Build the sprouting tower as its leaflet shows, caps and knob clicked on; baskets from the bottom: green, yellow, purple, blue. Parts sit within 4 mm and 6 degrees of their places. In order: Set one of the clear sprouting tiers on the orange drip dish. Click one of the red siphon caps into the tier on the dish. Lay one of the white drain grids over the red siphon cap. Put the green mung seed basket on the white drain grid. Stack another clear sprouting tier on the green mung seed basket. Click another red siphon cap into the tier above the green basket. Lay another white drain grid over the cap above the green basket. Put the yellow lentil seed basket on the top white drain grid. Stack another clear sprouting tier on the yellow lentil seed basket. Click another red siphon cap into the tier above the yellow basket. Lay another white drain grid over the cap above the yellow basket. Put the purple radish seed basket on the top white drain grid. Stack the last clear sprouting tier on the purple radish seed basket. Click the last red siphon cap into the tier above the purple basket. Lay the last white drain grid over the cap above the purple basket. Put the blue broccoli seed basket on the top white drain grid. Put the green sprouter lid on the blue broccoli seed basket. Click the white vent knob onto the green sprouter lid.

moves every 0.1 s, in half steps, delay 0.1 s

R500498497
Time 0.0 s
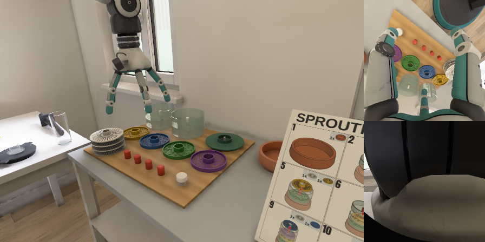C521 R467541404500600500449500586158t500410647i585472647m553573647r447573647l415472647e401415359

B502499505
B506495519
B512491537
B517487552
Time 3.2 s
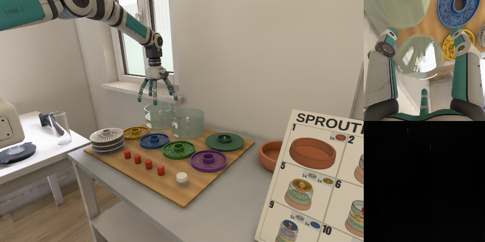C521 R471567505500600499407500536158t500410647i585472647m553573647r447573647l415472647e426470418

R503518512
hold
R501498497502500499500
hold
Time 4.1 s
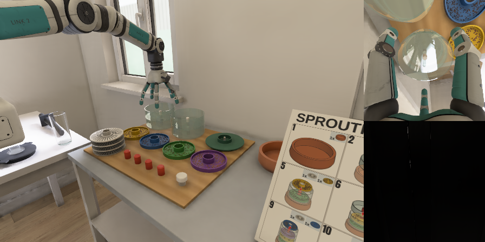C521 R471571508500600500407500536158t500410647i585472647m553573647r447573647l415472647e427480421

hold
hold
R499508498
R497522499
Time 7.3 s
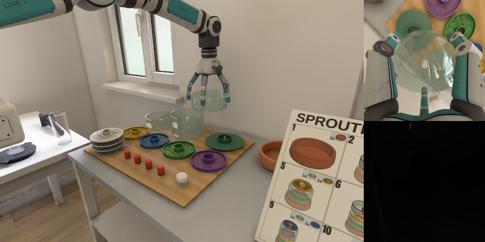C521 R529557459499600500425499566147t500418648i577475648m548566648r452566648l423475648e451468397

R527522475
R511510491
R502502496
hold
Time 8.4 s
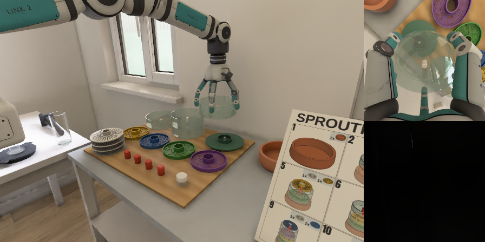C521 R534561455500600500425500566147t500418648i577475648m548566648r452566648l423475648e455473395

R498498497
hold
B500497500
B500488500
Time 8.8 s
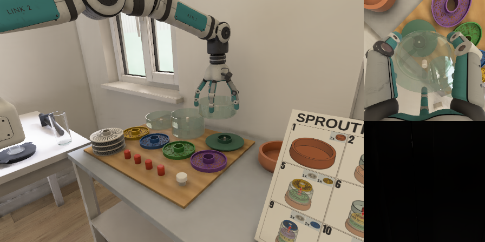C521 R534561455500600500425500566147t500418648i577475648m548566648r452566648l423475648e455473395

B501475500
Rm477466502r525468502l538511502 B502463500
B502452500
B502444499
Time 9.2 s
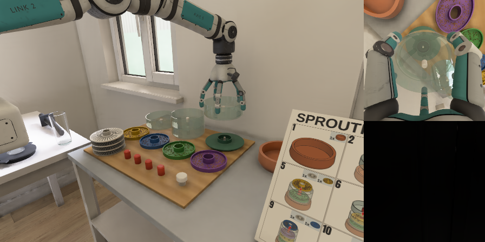C521 R541561449500600500425500566147t500418648i577475648m548566648r452566648l423475648e463473389

B502438499
B503436499
B503437500
B502441499
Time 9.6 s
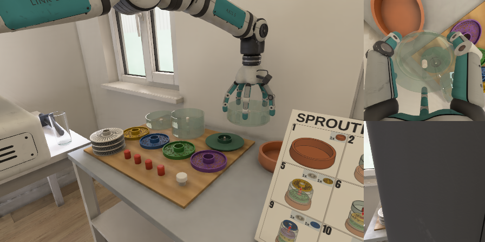C521 R561561432500600500425500566147t500418648i577475648m548566648r452566648l423475648e482473372

B502447499
B502455499
B501466500
B500479500
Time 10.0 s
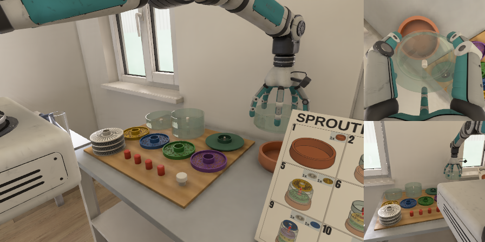C521 R580561417500600500425500567147t500418648i577475648m548566648r452566648l423475648e500473357

hold
hold
hold
hold
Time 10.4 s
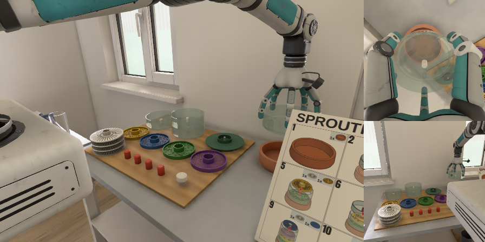C521 R583561413500600500425500566147t500418648i577475648m548566648r452566648l423475648e504473354

R501498494500502500500
hold
R499496498
hold
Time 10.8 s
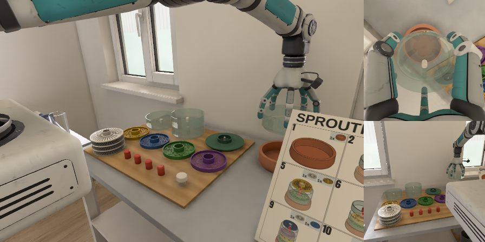C521 R583561413500600500426500567147t500418648i577475648m548566648r452566648l423475648e504473354

hold
R501500497
R506510494
R508528490
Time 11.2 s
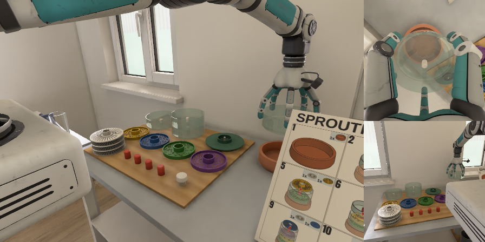C521 R584562413500600500426500567147t500418648i577475648m548566648r452566648l423475648e504474354

R506562491
R502586496
R498588497
R499572498
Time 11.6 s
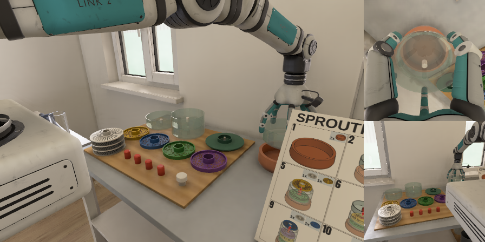C521 R585577412500600500426500567147t500418648i577475648m548566648r452566648l423475648e506482354

R499548498t500524503i462514502l538510502
R498528497
R498508497
hold
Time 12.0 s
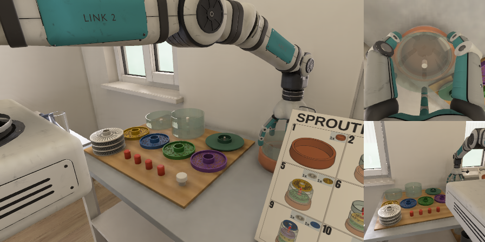C521 R585586412500600500426500567147t500418648i577475648m548566648r452566648l423475648e507491355

hold
R499500498t500517503i476509503m485479503r516480503l525506503
Rt500506501i490504502m494492502r506492502l510502502
Rt500499500i500500501m500500501r500500501l499500500
Ri500500501m500500501r500500501
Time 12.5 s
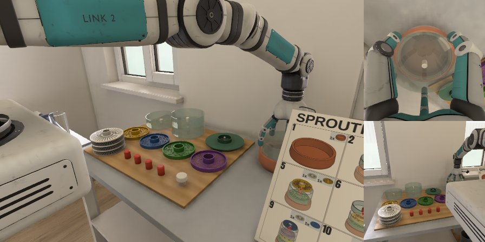C521 R585586412500600500426500567148t500418648i578475647m548566647r452566647l422475648e507491355

R496500498i500500501r500500501
Rt500500501i500500501m500500501l500500501
Rt500498500i502499500m501502500r499502500l498499500
Rt500498501i504499500m503504500r497504500l496498501
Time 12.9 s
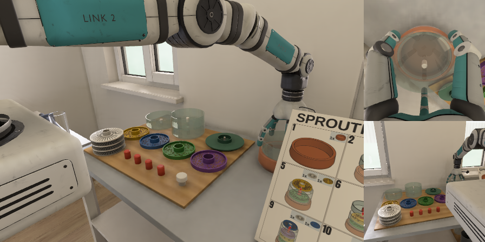C521 R585586412500600500426500567153t500415648i581474648m550568648r450568648l420474647e507491355

Rt500497500i504499499m502503499r497504499l495498500
R499496498t500495499i503499499m502502499
R499490498t500495498l499500499
R499482498t500498499
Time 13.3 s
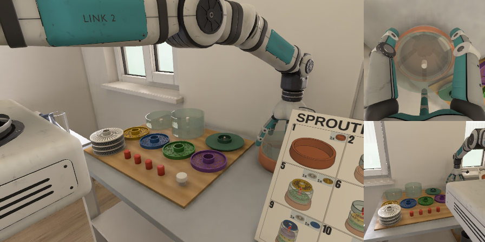C521 R585586413500600500426500567158t500410647i585473647m552572647r448572647l414472647e507491355

R498472497m500501500
R498462497
R492446498t500501500
R478436500t500503500i499500500m499499500r501499500l501500500
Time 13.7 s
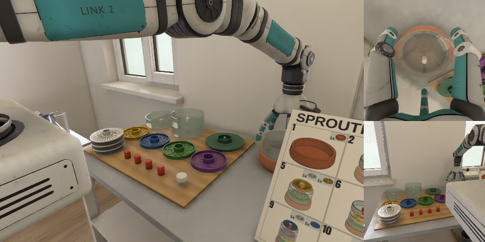C521 R585580412500600500426500567158t500409646i585472647m553573647r447572647l415472647e507487355

R452442504t500506500i495501500m497496500r503496500l505502500
R427460506t500508500i492502500m495493500r505494500l508503500
R407476505t500510500i490503500m494492500r506492500l510503500
R396486500t500510500i490503500m494491500r506492500l510503500
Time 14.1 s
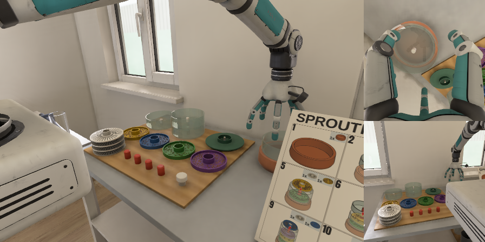C521 R573570414500600500426500567150t500417647i579474647m549567647r451567647l421475647e502468355

R391494496t500508500i490504500m494492500r506491500l510503500
R391500492t500506500i490503500m494492500r506491500l510503500
R392506486t500505500i490503500m494492500r506491500l510503500
R392510484t500506500i490503500m494492500r506491500l510503500
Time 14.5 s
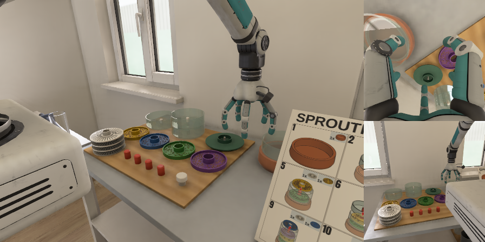C521 R550570413501600500426500567126t500427647i567478647m541557647r459557647l433478647e491450355

R393512481t500507500i490504500m494492500r506491500l511504500
R393512481t500508500i490504500m494491500r506491500l511504500
R394514480t500508500i490504500m494491500r507491500l511504500
R395518477t500508500i489503500m494491500r507491500l511503500
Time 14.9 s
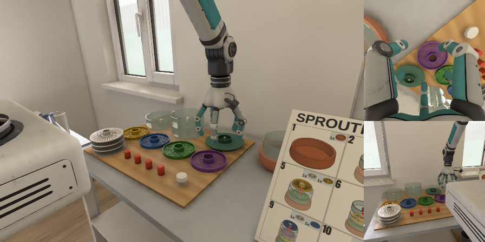C521 R527572410501600500426500567104t500436647i555482647m534547647r466546647l446483647e480440354

R396520474t500508500i489503500m493491500r507491500l511503500
R397522476t500508500i488503500m493491500r507491500l511503500
R398524477t500509500i488504500m493490500r507490500l511504500
R396526479t500510499i488504499m493490499r507490499l511504499
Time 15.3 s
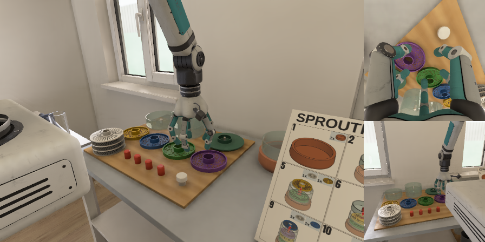C521 R504577405500600500426500567080t500446647i542486647m527537647r474536647l458486647e471433354

R400528481t500511499i489504499m493490499r507490499l512504499
R407532481t500512500i494502500m496495500r504495500l505502500
R431530487t500511500i495502500m497496500r503496500l504501500
R458526492t500511500i497501500m497496500r502497500l503501500
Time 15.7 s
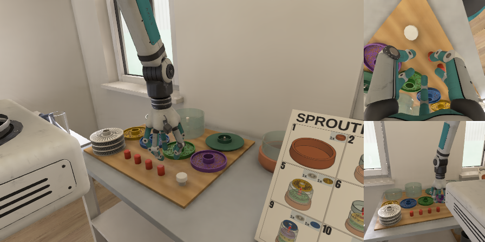C521 R484584401500600500426500567055t500459646i531490647m520527647r481526647l469490647e463432357

R481516496t500505500m499498499r501498499l502500499
Rt500506498i488504496m493490496r507490496l511504496
R498498497t500501500i499500500m499499500r500499500l501500500
Rt500503501
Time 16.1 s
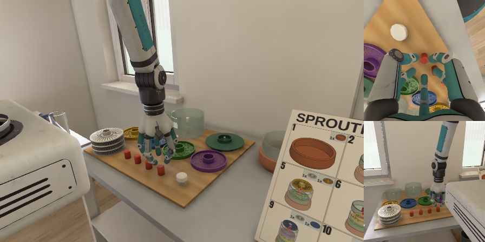C521 R480587401500600500426500567040t500468645i524492645m516522645r485521645l475492645e461433359

Rt500506498i493502497m496494497r504494497l506502497
Rt500499501i503499501m501502501r499502501l498499501
R502498496t500500501
R504498495
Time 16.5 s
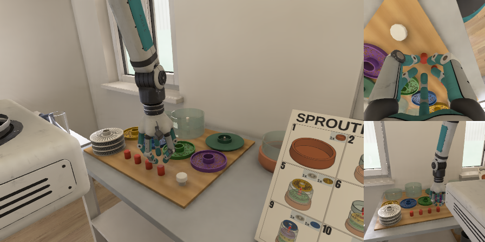C521 R480587401500600500426500567037t500471646i523492645m515520645r485520645l476492645e461433359

Rt500501500
hold
hold
R500510500t500503500i498501500m499498500r502498500l502501500
R498522501t500501499i498501499m499498499r501499499l501501499
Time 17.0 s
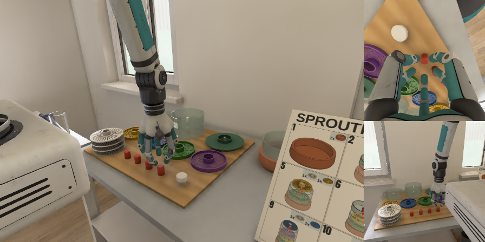C521 R480587401500600500426500567042t500471646i528491647m517524647r483523647l472491646e461433359

R497538499t500504498i493502497m496494497r504494497l506502497
R500546500t500502500i498501500m499498500r501498500l502501500
R501540497t500505501i496501501m497496501r503496501l504501501
R501526497t500507502i494502502m496495502r504495502l506502502
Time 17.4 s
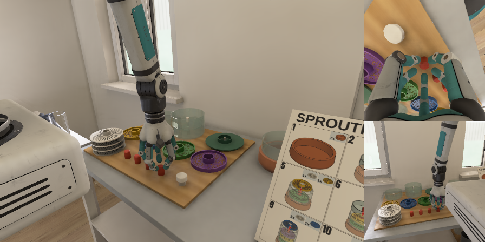C521 R480595401500600500426500567034t500474645i524492645m514520645r486519645l476492645e463439364

Rt500510501i490503501m494492501r506492501l509503501
R501502497t500511500i489504500m493491500r507491500l511504500
Rt500506499i494502499m496495499r504495499l506502499
Rt500503498i496501498m497496498l503501499
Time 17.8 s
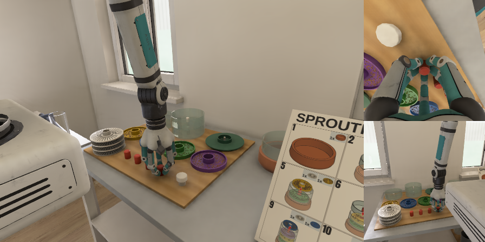C521 R480598401500600500426500567020t500482648i517494648m511515648r489515648l482494647e464441366

R501498497t500506496i492503495m494492494r506492494l507502495
R502484499t500508495i490503494m493491493r507491493l509502494
R506466498t500508496i491503495m494491494
R530444501m494492495l508502496
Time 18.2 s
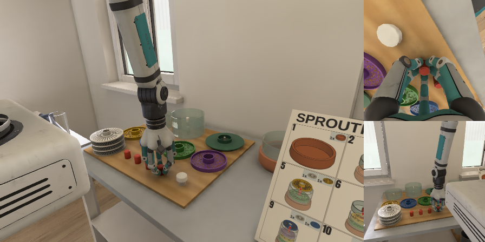C521 R480597401500600500426500567019t500483647i516495647m510514648r489514648l483495647e464441365

R555430503r507492495
R582434510
R597446514
R605458516
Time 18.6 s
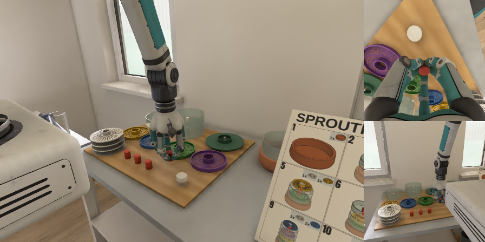C521 R491584403500600500426500567019t500483647i516495647m510514647r489514647l483495647e466434357

R606466518
R607472519
R610474520
R610480520
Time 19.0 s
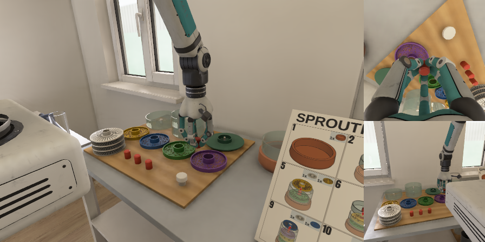C521 R514577407499600500426500567019t500483647i516495647m510514647r489514647l483495647e475436354

R612482519
R611486517
R611488514
R613490513
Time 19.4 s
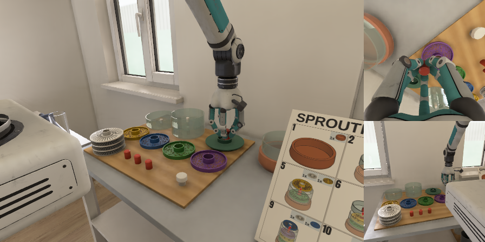C521 R538573411499600500426500567019t500483647i516495647m510514647r489514647l483495647e485444355

R613492510
R613496503
R611500500
R603504495
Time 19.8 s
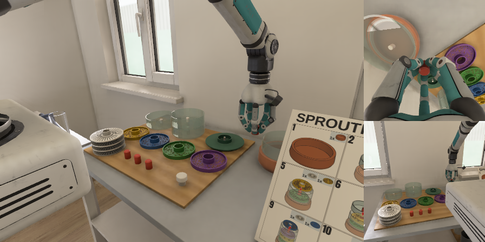C521 R562572414499600500426500567019t500483647i516495647m510514647r489514647l483495647e496458355

R594508492
R571510491
R546514493
R524508496
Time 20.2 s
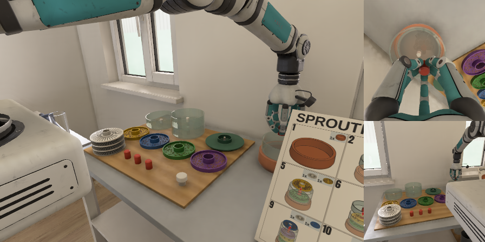C521 R582574412499600500426500567019t500483647i516495647m510514647r489514647l483495647e505478355

hold
R499498498m493493495
hold
hold
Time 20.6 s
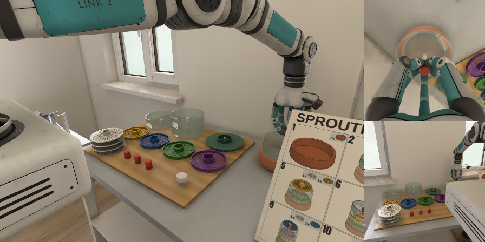C521 R585575412500600500426500567019t500483647i516495647m510514647r489514647l483495647e506483354

hold
R499514498t500509495i488504493m492490493r509489492l512503494
R499530498t500517491i478507486m485481486r515480485l522506487
R497540499t500525483i468511475m479473475r521472474l532509476
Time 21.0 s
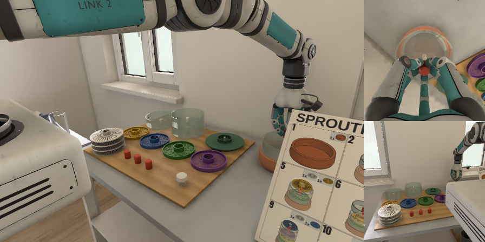C521 R585578412500600500426500567019t500483647i516495647m510514647r489514647l483495647e506484354

R497538499t500526483i467511474m479472474r522471473l533510475
R499534498m479472474
R498530497r523471473l533509475
R499526498r523471472
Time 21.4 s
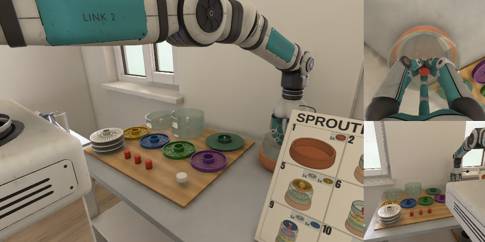C521 R585586412500600500426500567017t500484646i515495646m509513647r489513647l484495646e507491355

R499524498
R498524497
R498528497
R498528497m479472473r522471473l532510475
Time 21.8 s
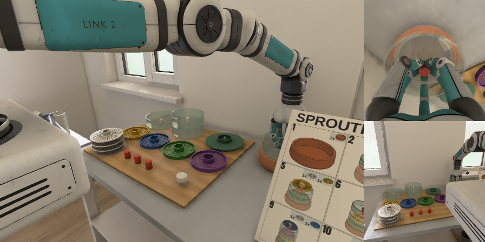C521 R585589412500600500426500567017t500484646i515495646m510513647r490513647l484495646e507495355

hold
R498516497
R498506497
R499498498
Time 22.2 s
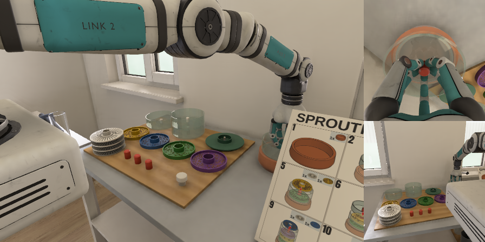C521 R585589412500600500426500567017t500484646i515495646m510513646r490513647l484496646e507496355

R499490498
R499490498
R499490498
hold
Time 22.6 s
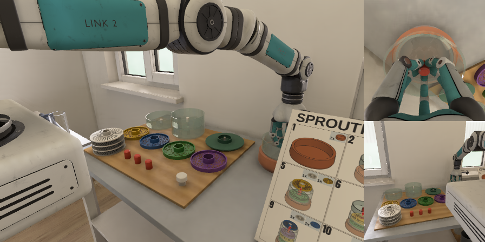C521 R585589412500600500426500567017t500484646i515495646m510513646r490513647l484496646e507494355

hold
hold
R498500497
R497504495t500519488i474509481m483478481r517477481l526507482
R498504497t500507497i490503495m494492495r506491495l510503495
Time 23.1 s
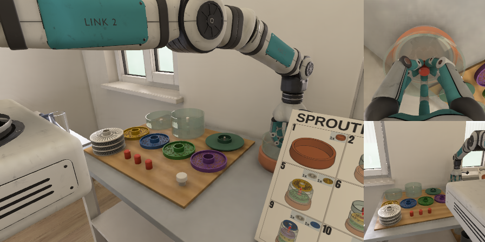C521 R585588412500600500426500567017t500484646i515495646m510513646r490513647l484496646e507493355

R498502497t500499500i500500501m500500501r500500501l500500501
R498500497i501500500m500501500r500501500l499500500
R498500497t500500499m500500499r500500499
R498500497t500500499i500500499m500500499r500500499l500500499
R496498498t500498499i502499499m501501499r499502499l498499499
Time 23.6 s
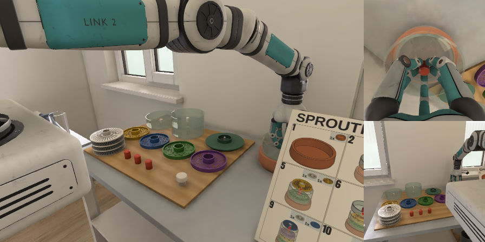C521 R585589412500600500426500567022t500482647i517494647m511515647r488515648l482495647e507493355

R496494498t500493499i507498499m504505499r496505499l494498499
R499490498t500489500i511496499m506508499r494509499l489496499
R499478498t500489500i512496500m507510500r494509500l489496500
R498464497l493497501
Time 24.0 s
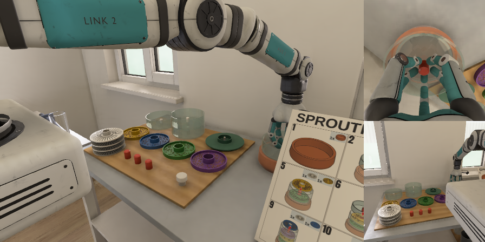C521 R585588412500600500426500567032t500475646i522493646m514518646r486519646l477493646e507492355

R493444500i504499501m502504501
R484432501t500498500i502500500m501502500r499502500
R453436510t500498500i502500500m501502500r499502500l498499500
R422448517
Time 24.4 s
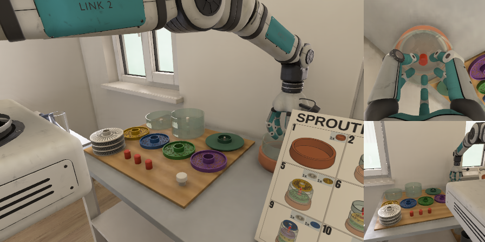C521 R584578413500600500426500567047t500468646i530490647m519525647r481526647l470490647e506482355

R401462521r499501500
R396472522
R392480522
R392482522
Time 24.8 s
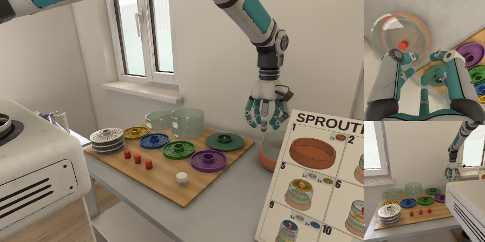C521 R565570417500600500426500567051t500467646i531490646m520527646r481527647l468490646e496461356

R392486522
R393488524
R393490524
R392492522
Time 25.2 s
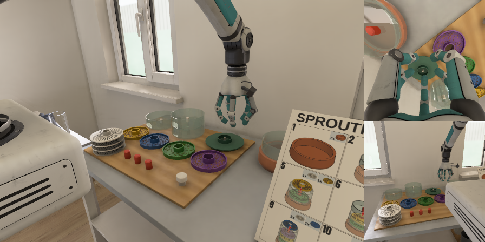C521 R541567423500600500426500567051t500467646i531490646m520527646r480527647l468490646e485448358

R392494522
R393494524
R393496524
R392496522
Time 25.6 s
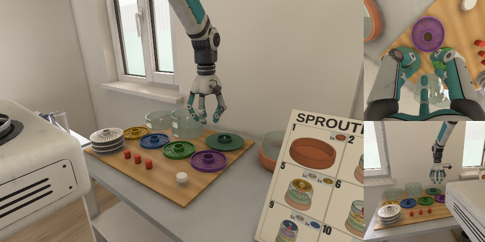C521 R518566428500600500426500567051t500467646i532490646m520527646r480527647l468490646e474441360

R392498522
R392498522
R392500522
R393500524
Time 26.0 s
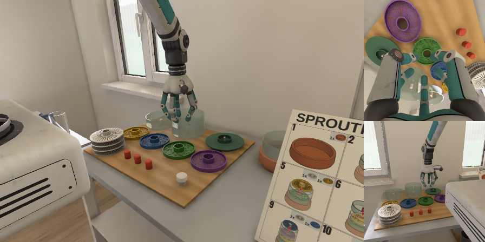C521 R495566434500600500426500567051t500467646i532490646m520527646r480527647l468490646e463437363

R393500524
R394500521
R394502521
R392504522
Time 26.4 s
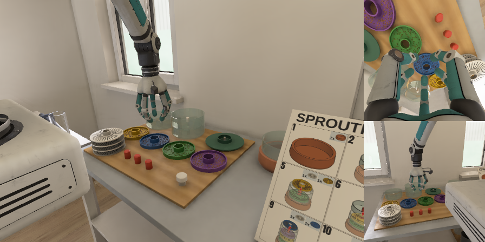C521 R472566440500600500426500567051t500467646i532490646m520527646r480527647l468490646e452436365

R393506524
R393506524
R394506521
R394508521
